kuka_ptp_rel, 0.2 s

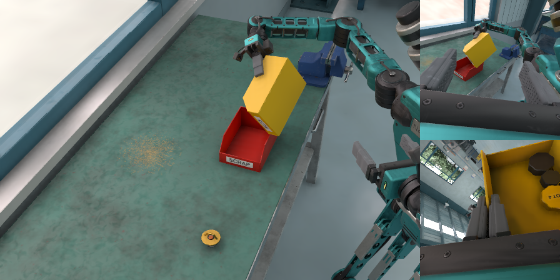R joints 77 103 -77 77 -11 93 33, 337 -484 264, 37 90 -23, -57 2 -82, 7. L joints 69 35 -16 102 -48 78 -25, 368 105 462, -17 -98 -7, -98 18 -3, 94. Torso joints 173. Camera 955 684 1161, -27 -70 -66, -92 38 -3

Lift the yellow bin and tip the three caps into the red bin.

R: PTP_REL {A1 -1.43, A2 -1.01, A3 -3.26, A4 -4.01, A5 5.03, A6 0.47, A7 0.41}
R: GRIP(0.0)
